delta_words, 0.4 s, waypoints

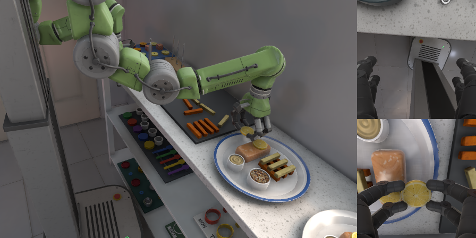R 276 511 669, 0 100 1, -52 -1 85, 30, tips 18 -24 130, 18 22 130, -18 22 130, -18 -23 130. L -222 495 981, 0 100 0, 56 0 -83, 126, tips 18 74 147, 18 -74 147, -18 -74 147, -18 74 147. Base. Camera 565, 5 58 81, 100 -9 0

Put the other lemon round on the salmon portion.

R left 5 down 11 near 59 tipaway 0 close 3t500501500i500498499m500498499r500503499 L right 0 B500500500
